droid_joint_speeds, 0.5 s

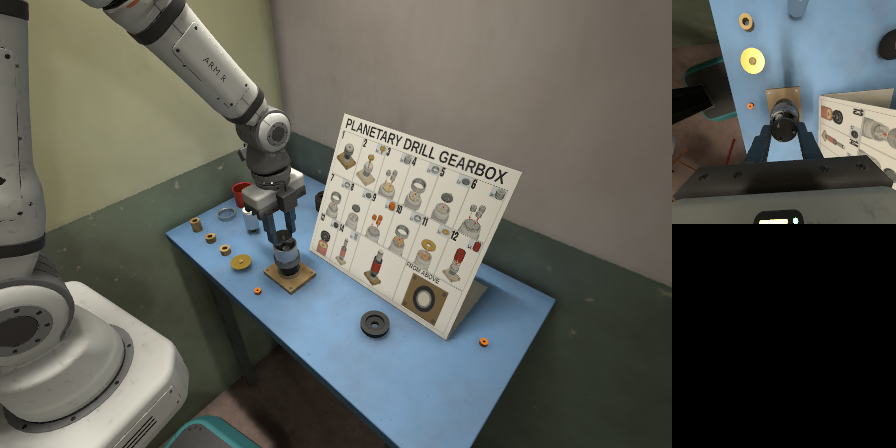R joints 14 18 129 0 33 89, 444 -92 128, 1 0 -100, 98 -22 1, 37. Torso joints 518. Base. Camera 35 -482 593, 66 42 -63, 51 -86 -3

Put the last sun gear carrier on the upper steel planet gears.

[0.00, 0.02, 0.00, 0.00, -0.02, 0.01, 0.70, 0.000, 0.000, 0.000, 0.000]
